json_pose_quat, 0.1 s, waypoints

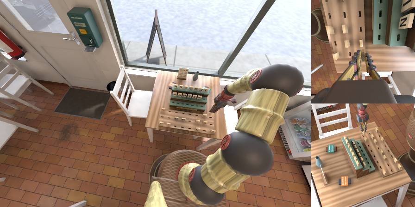R 569 -199 887, -2 0 -100, 100 0 -2, 11. Base. Camera 45 201 1757, 50 9 -86, 18 -98 0
{"arm": {"position": [0.569, -0.199, 0.887], "rotation": [0.007, -0.705, -0.709, 0.004], "gripper": 0.011}, "base": [0.000, 0.000, 0.000]}

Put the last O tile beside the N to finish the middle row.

{"arm": {"position": [0.635, -0.172, 0.918], "rotation": [0.003, -0.708, -0.706, 0.001], "gripper": 0.000}, "base": [0.001, 0.001, 0.001]}
